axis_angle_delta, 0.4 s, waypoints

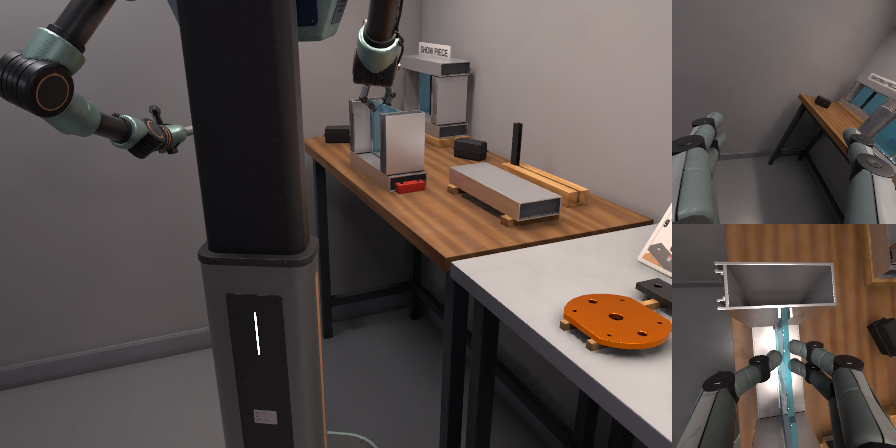R 675 -147 1076, 36 3 -93, 43 -89 14, 5, tips 0 -11 143, 12 12 145, -12 11 145. L 379 333 1057, 98 0 -20, 8 -94 34, 126, tips 0 75 145, 12 -74 147, -12 -74 147. Base. Camera -1037 -304 1386, 92 16 -37, 16 -99 -4

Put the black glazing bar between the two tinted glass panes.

right position: -0.1 -1.3 3.4; rotation: 0.36 0.41 0.84 1.4; gripper: 3.3; thumb: 0.0 -1.4 0.2; index: 0.0 1.1 0.1; middle: 0.0 1.2 0.1
left rotation: 0.75 0.66 -0.05 0.1
base: 0.0 0.0 0.0
